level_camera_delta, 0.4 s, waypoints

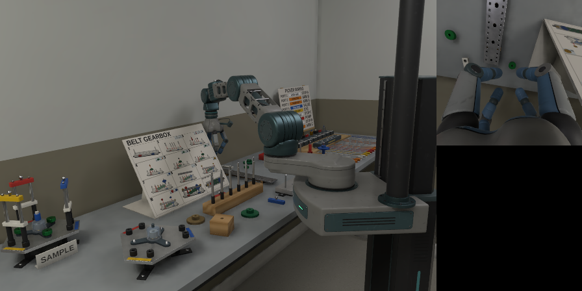R -39 369 1556, 0 100 0, -96 0 -27, 46, tips 0 -32 157, 33 0 157, 0 32 157, -32 0 157. Base. Camera 492, -1 22 98, 100 4 0

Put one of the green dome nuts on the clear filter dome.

R498516496500501500492t500504500i495500500m500496500r505500500 B500500499
